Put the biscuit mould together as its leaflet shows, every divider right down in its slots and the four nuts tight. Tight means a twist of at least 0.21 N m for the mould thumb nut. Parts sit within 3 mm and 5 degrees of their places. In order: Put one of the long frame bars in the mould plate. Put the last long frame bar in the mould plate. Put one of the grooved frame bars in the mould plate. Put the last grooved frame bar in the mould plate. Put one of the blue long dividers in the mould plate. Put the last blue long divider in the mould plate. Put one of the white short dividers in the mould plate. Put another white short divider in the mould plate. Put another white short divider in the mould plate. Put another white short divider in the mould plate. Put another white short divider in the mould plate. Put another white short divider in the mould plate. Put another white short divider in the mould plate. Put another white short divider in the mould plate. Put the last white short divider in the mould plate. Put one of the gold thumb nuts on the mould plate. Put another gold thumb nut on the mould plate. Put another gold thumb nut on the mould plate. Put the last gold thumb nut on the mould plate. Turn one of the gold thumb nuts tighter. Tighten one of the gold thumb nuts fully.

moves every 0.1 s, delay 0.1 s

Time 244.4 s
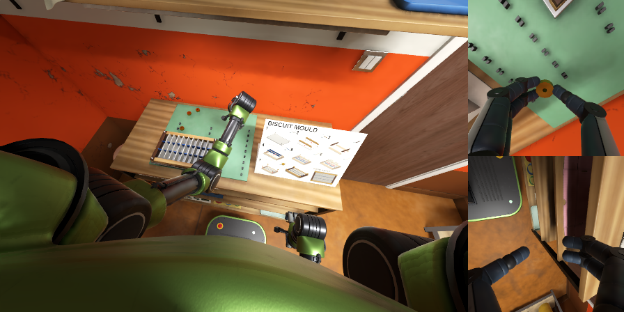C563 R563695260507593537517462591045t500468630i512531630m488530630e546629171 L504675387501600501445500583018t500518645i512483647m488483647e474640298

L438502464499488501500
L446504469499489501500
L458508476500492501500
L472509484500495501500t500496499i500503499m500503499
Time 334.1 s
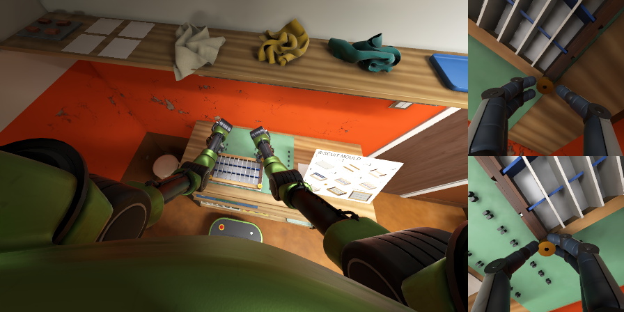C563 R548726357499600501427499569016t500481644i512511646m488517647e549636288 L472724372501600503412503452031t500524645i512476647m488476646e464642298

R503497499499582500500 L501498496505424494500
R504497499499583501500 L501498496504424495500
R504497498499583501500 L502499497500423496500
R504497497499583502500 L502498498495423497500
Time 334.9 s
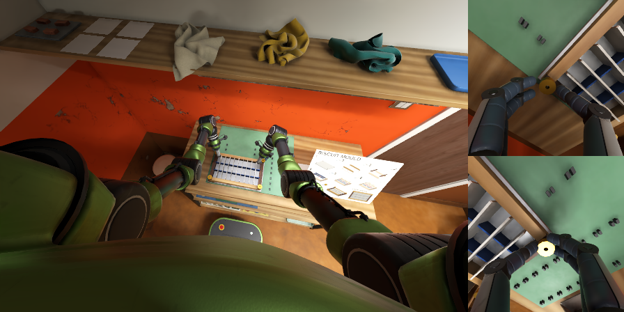C563 R548726357502600501578498562016t500480644i512510646m488516647e559636288 L473724371499600503551503414031t500524645i512476647m488476646e456640302

R500497497501583502500 L501498497498424498500
R499497497501583502500 L501498498499424498500
R499497497502583502500 L501499498500423498500
R498497498502582502500 L500499499501423499500
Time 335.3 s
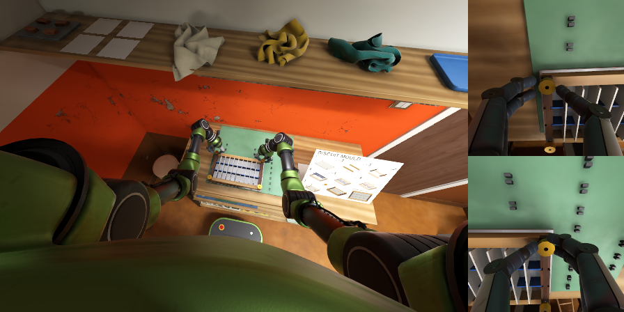C563 R548726357503600499598497480016t500481644i512510646m488516647e560646272 L472723371499600500597501477031t500524645i512476647m488476646e452645293

R498497498503580502500 L500499499501425499500
R497497498503574502500 L500500499501431499500
R496497499503568501500 L500500500502436499500
R496497500503550501500 L499502500502439500500
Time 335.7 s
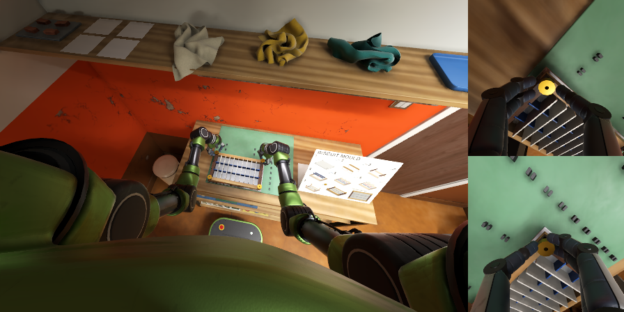C563 R549726357501600498552497415016t500480644i512510646m488516647e558651259 L472724371500600498586501552031t500524645i512476647m488476646e451651279

R495497501503531501500 L499503500502439500500
L499504500502446500500
L500502500502462500500
L500501501
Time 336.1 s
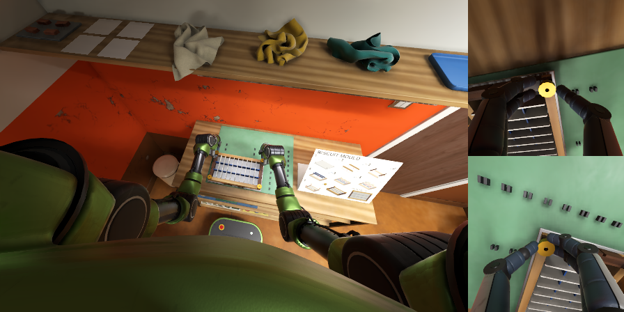C563 R548726357500600499520499402016t500481644i512510646m488516647e556652256 L472725372500600499540501592031t500525645i512476647m488476646e452653272

hold
hold
hold
hold
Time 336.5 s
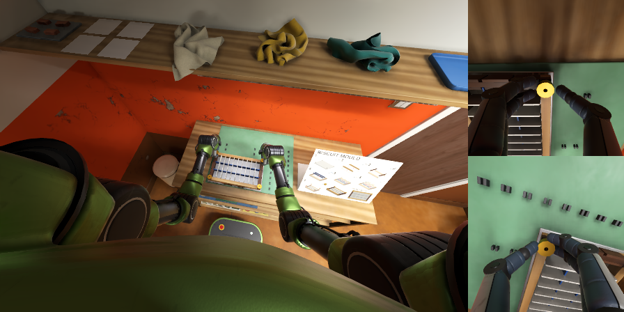C563 R549726357501600499519499402016t500481644i512510646m488517647e556652256 L472725372500600500529500596031t500524645i512476647m488476646e452653271

R496496500501497501500t500508498i500495498m500491497 L500499499500503500500t500496500i500505500m500504500
R497495499501491501500t500501500i500499500m500498500 L501500499500508500500
R497494499500476500500t500499500i500501500m500501500 L501500499500524500500t500496500i500505500m500504500
R497493499499460500500t500498500i500502500m500502500 L501500499500540500500t500496500i500505500m500504500
R497492499498445499500t500497499i500503499m500504499 L500499498500555500500t500501500i500505500m500504500
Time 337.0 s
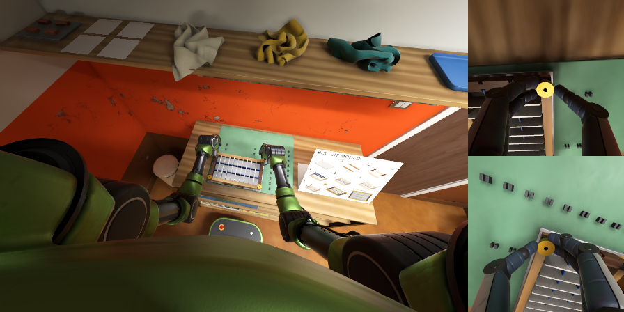C563 R549725357501600499526499403019t500479645i512512647m488518647e557652256 L473725372500600500536500593024t500521645i512481647m488480646e452653271

R497493499498433499500t500496500i500506499m500506500 L500499498500567499500i500505500m500504500
R498494500498425499500t500495500i500510499m500505500 L501499499500575499500i500505500m500504501
R498496500499420498500 L501499500501580498500i500505500m500504501
R499497500499419498500t500500501 L502499500501581498500i500501500m500505500
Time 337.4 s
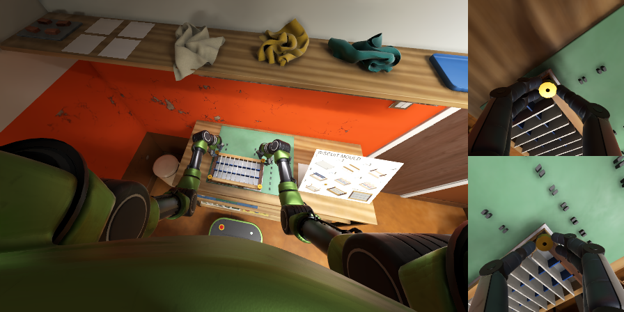C563 R549724356505600497578495437029t500474645i512518646m488523647e559650262 L473725371499600499584502554022t500524646i512486647m488484646e452651278

R498498499499418498500t500503501i500502501 L501498500500582498500i500502499m500501499
R499498498499418498500 L501497500500581499500t500493498i500508497m500504498
R499498498499418499500 L501497499499582499500t500488496i500513495m500508496
R500498497499418500500i500499500 L501498498499582500500t500485494i500515494m500511495
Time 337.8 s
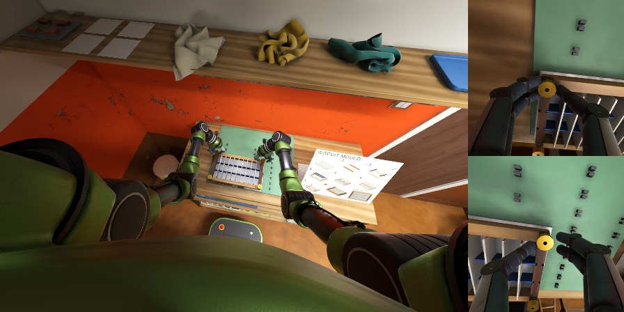C563 R549724356509600502598491518032t500475646i512524647m488524647e559645274 L473726371499600501596501472020t500522645i512485648m488487646e452646292

R501498497499419500500 L501497498499582500500t500486495m500511496
R502498497499419500500 L501497498499581500500
R502498497499419500500 L500497497499581501500t500488496
R502498497498419499500 L500497497499582501500
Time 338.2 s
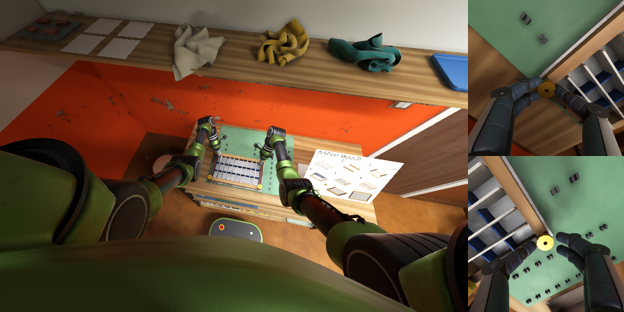C563 R549724356505599509550490586031t500476646i512524647m488524647e557640283 L473726371501600501542501409017t500520644i512486647m488487646e456637306

R501498497498419499500 L500497497499582502500
R502498497499418499500 L499497497499582502500
R502498498499418499500 L499497497500582502500
R502499498500418499500 L499497497500582502500
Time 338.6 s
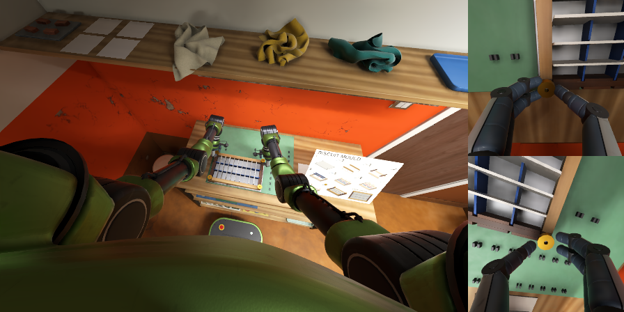C563 R549723356496600509468490594031t500476646i512524647m488524647e553638285 L473726371502600501459501409017t500520644i512485647m488487646e462634309

R501498499500418499500 L499497497501583502500
R501499499500418499500 L498497498501583502500
R501498499500418498500 L498497498501583502500
R501499500501418498500 L498497499502583502500
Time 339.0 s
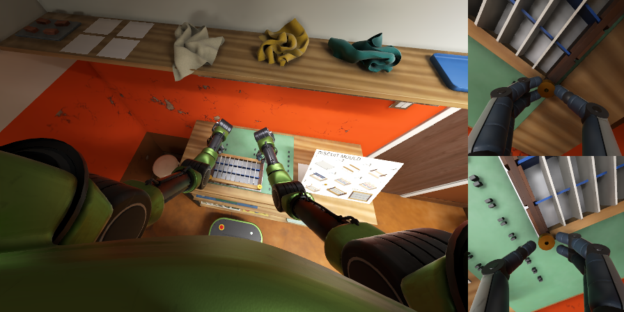C563 R549723356490599503408490537031t500476646i512524647m488524647e551643278 L473726371503600499404502471017t500520644i512486647m488487646e464641297

R501499500501418499500 L498497499502582502500
R500499500501419499500 L498497499503582502500
R500500500502419500500 L498497499503582501500
R499501501502421500500 L498497500503580501500
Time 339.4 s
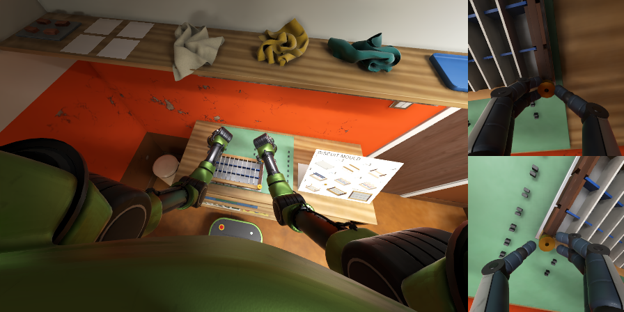C563 R549723356492599494412490453031t500476646i512524647m488524647e552648268 L473726371502600498416503554017t500520645i512486647m488487646e460649283

R499503501502426500500 L498497500504575500500
R499504501503433500500 L498497501504568500500
R499503501503450501500 L498497502504551500500
L498497502504531500500
